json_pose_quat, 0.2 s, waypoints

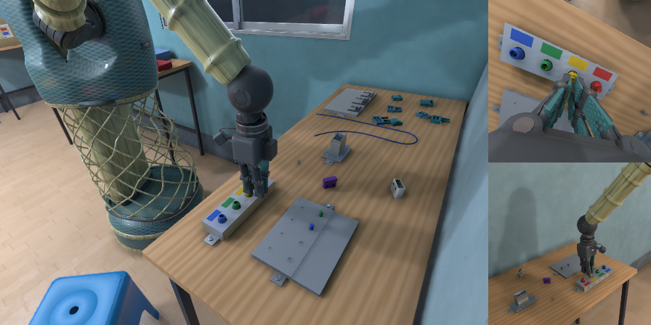R 763 -549 59, 0 0 -100, 27 96 0, 7. Camera 888 -1018 465, -25 78 -57, 96 25 -7
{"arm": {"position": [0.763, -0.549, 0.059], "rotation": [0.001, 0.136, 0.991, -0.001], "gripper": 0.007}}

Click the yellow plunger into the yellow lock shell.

{"arm": {"position": [0.762, -0.549, 0.057], "rotation": [0.001, 0.137, 0.991, -0.001], "gripper": 0.022}}
